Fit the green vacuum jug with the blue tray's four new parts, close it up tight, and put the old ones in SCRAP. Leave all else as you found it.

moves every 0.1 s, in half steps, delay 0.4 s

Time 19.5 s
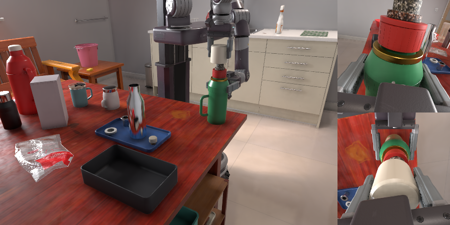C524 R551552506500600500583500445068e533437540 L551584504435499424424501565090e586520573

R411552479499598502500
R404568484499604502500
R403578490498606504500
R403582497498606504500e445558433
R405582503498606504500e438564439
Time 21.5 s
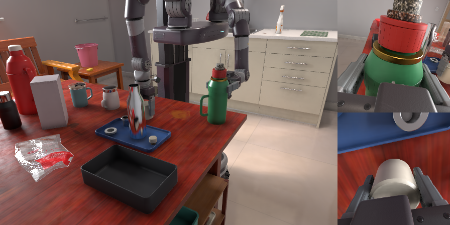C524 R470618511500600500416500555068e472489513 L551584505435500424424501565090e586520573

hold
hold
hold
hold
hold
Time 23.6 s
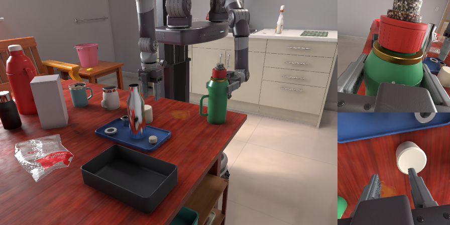C524 R482595506500600500412500548051e484470514 L551584504435499424424501565090e586520573

R610424492501478498500
R611426502499478497500
R612428509501478498500
R614434521501476498500
R616446530501476498500
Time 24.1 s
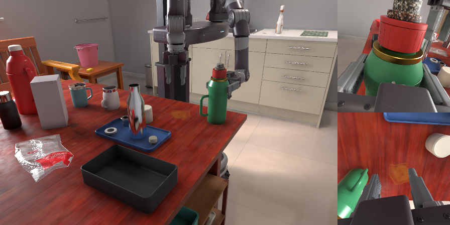C524 R510575498498600500404499528051e510452517 L551584504435499424424501565090e586520573

R612460537502476496500
R602472538502478496500
R576482532501484498500
R551490523501488498500
R526494514
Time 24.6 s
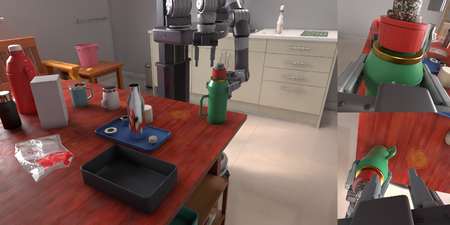C524 R543558503499600499400499505051e531439534 L551584504435499424424501565090e586520573

hold
R503498504
R501498503
R501500503
R496516500
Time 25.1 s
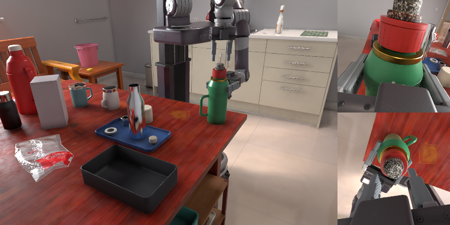C524 R555556508499600500400499496051e537438538 L551584504435499424424501565090e586520573

R491534500
R493538501499500497500
R497530501
R499516502
hold
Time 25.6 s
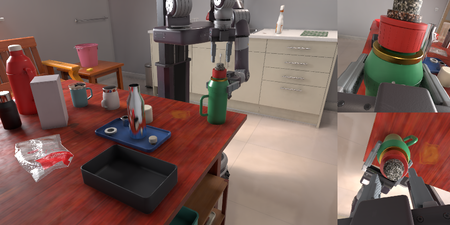C524 R554558507500600500400500496051e537439537 L551584504435499424424501565090e586520573

hold
R500498504500500500471
hold
R498498504
hold
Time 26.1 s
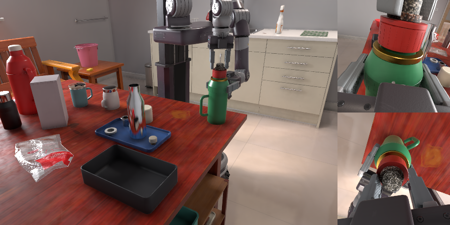C524 R554564507501600500400501496051e539443532 L551584504435499424424501565090e586520573

hold
hold
R498498504499500502510
R498498504499500502507
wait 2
R502496501
R503488499
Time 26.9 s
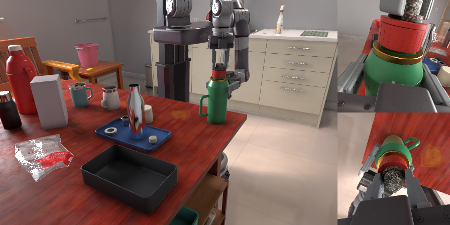C524 R554564507501600500400501496048e539443533 L551584504435499424424501565090e586520573

R503486499
hold
hold
R499498502500500500475
hold
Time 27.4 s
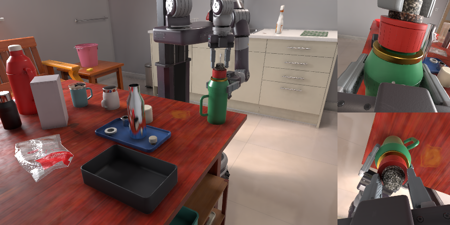C524 R554562507500600500400500496047e538442533 L551584504435499424424501565090e586520573

hold
hold
hold
hold
R498488504500500500490 L501502503
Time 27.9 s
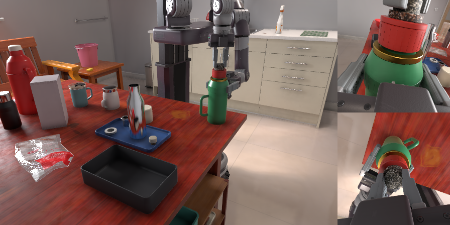C524 R554562506500600500400500496030e538442533 L550584504435499424424501565090e586520573

R498476504 L501504503
R500466504 L501508503
R500458504 L502512505
R500454504 L501510507
R501462503 L500500504
R500480500 L500498504
R500492500 L501498503
hold
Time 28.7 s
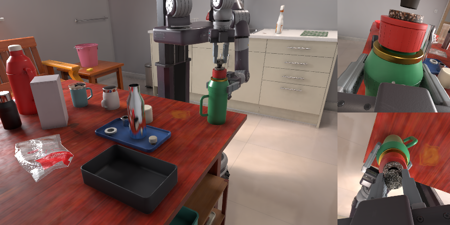C524 R554556507500600500400500496030e536439536 L551584504435498424424501565090e586521574

hold
R478504502500512500500
R453510499500526500500
R426528494500538500500
R410546489499546502500
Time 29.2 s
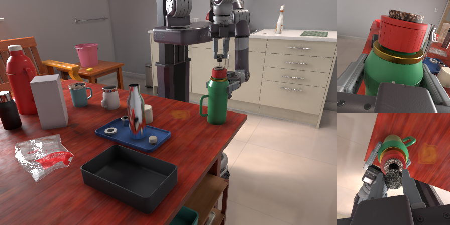C524 R554553506500600500400500496030e535437539 L551584504435499424424501565090e586521573

R407568490499550502500
R409582491499550502500
R411592492497550501500
R414594491497548501500
R414594491499548502500
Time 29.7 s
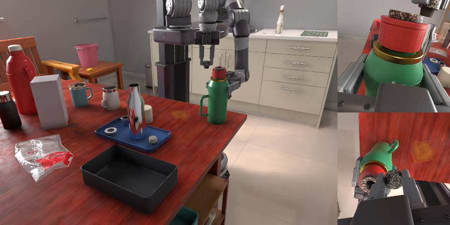C524 R537561504501600500403501526030e529439533 L551584504435499424424501565090e586521573

R414594491499546502500
R414596491497548501500
R413598493497548501500
R414596494497546501500
R421592495497544501500
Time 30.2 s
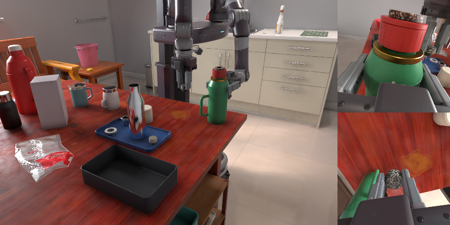C524 R514586501501600501424500565030e515457515 L551584504435499424424501565090e586520573

R442586498497532501500
R466576500497520501500
R486556501
R497536501499502502500
R501518503
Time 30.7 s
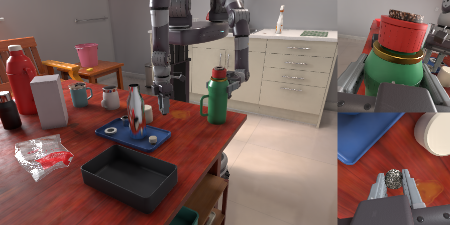C524 R492611498501600501457500590030e496482509 L551584505435500424424501565090e586520573

R501504503500500500521
hold
hold
hold
hold
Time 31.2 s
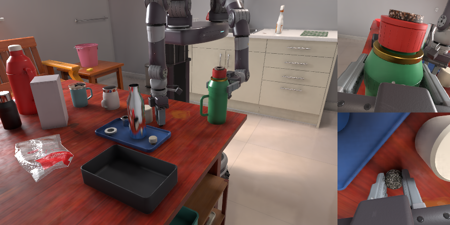C524 R489622498500600500462500593030e492496508 L551584505435499424424500565090e586520573

hold
R499476502
R502452501500500500510
R510436503499496502500
R524430506499492502500
R547422510500486500500
R568414512501480498500
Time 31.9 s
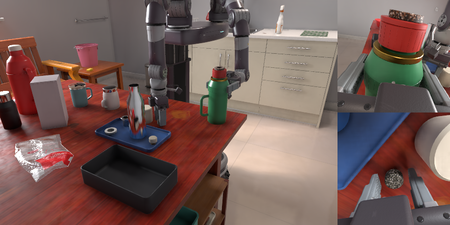C524 R489621498500600500462500593051e492494508 L551584505435500424424500565090e586520573

R581408515501474498500
R583408516500474500500
R565426511502480501500
R546448507503486499500
R537458504503488499500
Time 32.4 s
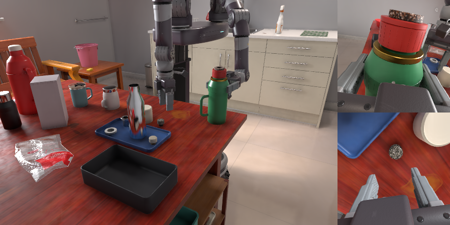C524 R498602499500600499453501588061e500475509 L551584504435499424424501565090e586520573

R534460505500490500500
R534460505500490500500
R536458506500488500500
R536458509502488501500
R536458509502488501500
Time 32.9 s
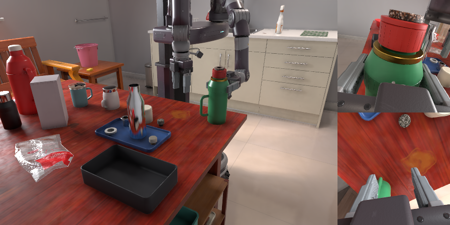C524 R514585502500600499439501579061e514458513 L551584504435499424424501565090e586520573

R536458509500488500500
R547454510500486500500
R572440510500478500500
R593438514501472498500
R601452516501470498500
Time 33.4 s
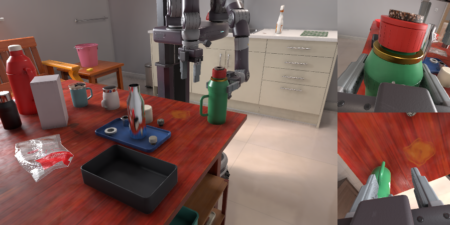C524 R524574503499600500431500572061e521449520 L551584504435499424424501565090e586521573

R592470516501474498500
R569484511501480498500
R544492508501486498500
R520496504
hold
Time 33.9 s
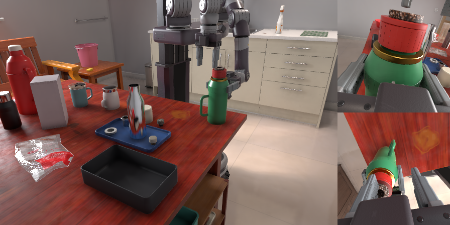C524 R543560505499600499418500557061e532440533 L551584504435499424424501565090e586521573

hold
R501514503
R501530503
R502532501
R501524503
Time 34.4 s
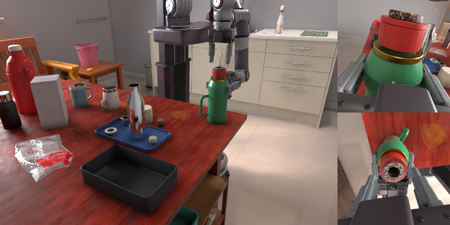C524 R554558507500600500412500547061e537439536 L551584504435499424424501565090e586520573

R500512504
hold
hold
R499498502501500498477
hold
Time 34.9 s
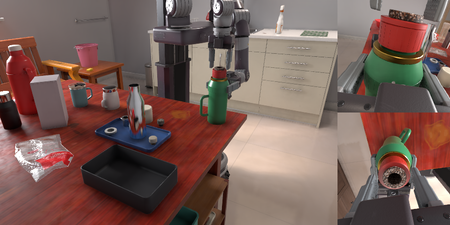C524 R554564507500600500412500548061e539443532 L551584504435499424424500565090e586520573

hold
R501500503
hold
R501500503499500502495
hold
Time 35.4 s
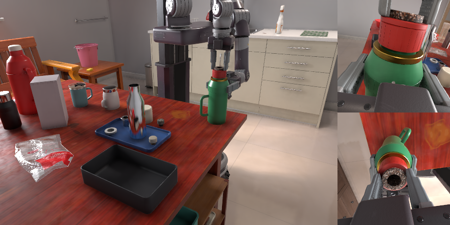C524 R554565507501600500412500548041e539444531 L551584504435499424424501565090e586521573

hold
hold
R499478502
R499454502
R498438504
R494436503500502500500
